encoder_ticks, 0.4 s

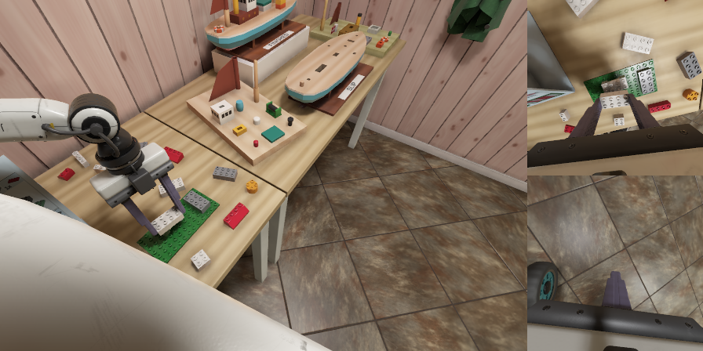R joints -17 9 10 28 -86 -3 -98, 72 -423 333, 19 -27 -94, -5 -96 26, 0. L joints 76 90 -99 126 -93 68 106, 287 344 809, -6 -18 -98, 95 -32 1, 62. Torso joints 343. Base. Head 25 52. Camera 138 32 1305, 56 26 -79, 42 -91 0
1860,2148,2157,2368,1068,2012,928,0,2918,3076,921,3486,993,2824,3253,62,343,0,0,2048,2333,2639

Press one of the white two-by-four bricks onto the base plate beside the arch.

1860,2148,2157,2369,1067,2012,929,0,2901,3062,916,3488,981,2783,3374,52,343,0,0,2048,2333,2639
